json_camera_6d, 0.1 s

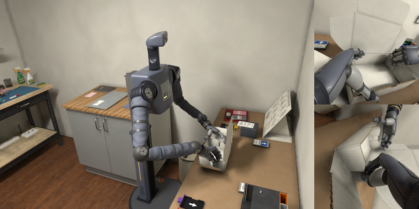R 362 353 1435, 64 76 12, 34 -41 84, 0, tips 18 40 124, 23 55 126, 4 53 125, -10 37 116, -27 49 109. L 390 259 1587, -17 86 -48, -89 8 45, 96, tips 16 24 116, 21 -114 119, 4 -115 120, -12 -115 117, -25 -116 93. Base. Camera 1789, -7 -91 -41
{"right": {"position": [0.362, 0.353, 1.435], "rotation": [-0.690, 0.501, 0.523, 0.340, -0.414, 0.844], "gripper": 0.000, "thumb": [0.018, 0.040, 0.124], "index": [0.023, 0.055, 0.126], "middle": [0.004, 0.053, 0.125], "ring": [-0.010, 0.037, 0.116], "little": [-0.027, 0.049, 0.109]}, "left": {"position": [0.390, 0.259, 1.587], "rotation": [-0.428, -0.502, -0.751, -0.887, 0.076, 0.455], "gripper": 0.096, "thumb": [0.016, 0.024, 0.116], "index": [0.021, -0.114, 0.119], "middle": [0.004, -0.115, 0.120], "ring": [-0.012, -0.115, 0.117], "little": [-0.025, -0.116, 0.093]}, "base": [0.000, 0.000, 0.000]}

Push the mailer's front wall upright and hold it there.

{"right": {"position": [0.361, 0.359, 1.438], "rotation": [-0.718, 0.470, 0.514, 0.341, -0.406, 0.848], "gripper": 0.004, "thumb": [0.018, 0.037, 0.124], "index": [0.024, 0.058, 0.126], "middle": [0.004, 0.056, 0.125], "ring": [-0.011, 0.041, 0.117], "little": [-0.027, 0.053, 0.109]}, "left": {"position": [0.391, 0.270, 1.591], "rotation": [-0.383, -0.524, -0.761, -0.899, 0.020, 0.438], "gripper": 0.096, "thumb": [0.015, 0.018, 0.119], "index": [0.021, -0.114, 0.118], "middle": [0.004, -0.116, 0.119], "ring": [-0.013, -0.113, 0.119], "little": [-0.028, -0.110, 0.099]}, "base": [0.000, 0.000, 0.000]}
